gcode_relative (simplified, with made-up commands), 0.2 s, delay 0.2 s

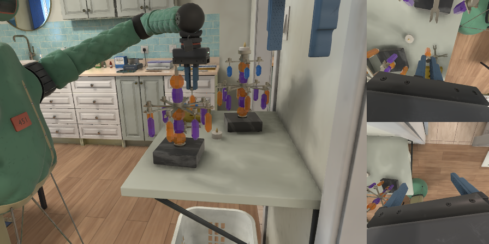R 731 -448 325, 0 0 -100, 0 -100 0, 110. L 656 68 176, 0 1 -100, -91 42 0, 12. Base. Camera 552 -799 345, 8 94 -32, 99 -9 -4

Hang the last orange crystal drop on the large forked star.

T2 G91 G1 X-4.9 Y-14.3 Z0.7 A-0.3 B0.0 C-0.4 S9.9
